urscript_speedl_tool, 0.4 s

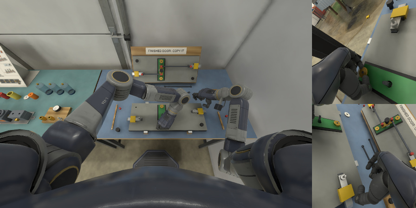R 276 583 341, 0 100 0, -70 0 71, 27, tips 16 18 107, 16 76 107, 7 44 74, -10 40 66, -21 39 59. L 41 650 221, 0 100 -1, 66 1 75, 8, tips 19 -31 106, 18 -63 108, 7 -45 62, -10 -43 56, -22 -42 51. Base. Head 0 60. Camera 692, 0 87 50, 100 0 0

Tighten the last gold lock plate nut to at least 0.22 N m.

speedl(in_tool([0.000, 0.000, 0.000, 0.00, 0.00, 0.00]), a=5) # right
rq_move(183) # right
set_thumb([0.000, 0.000, 0.000]) # right
set_index([0.000, 0.000, 0.000]) # right
set_middle([0.000, 0.000, 0.000]) # right
set_ring([0.000, 0.000, 0.000]) # right
set_little([0.000, 0.000, 0.000]) # right
speedl(in_tool([0.001, -0.001, 0.000, 0.01, 0.00, -0.23]), a=5) # left
rq_move(227) # left
set_thumb([-0.001, 0.040, 0.018]) # left
set_index([-0.007, -0.042, 0.020]) # left
set_middle([0.000, 0.000, 0.000]) # left
set_ring([0.000, 0.000, 0.000]) # left
set_little([0.000, 0.000, 0.000]) # left
set_base([0.000, 0.000, 0.000])
set_head([0.00, 0.00])
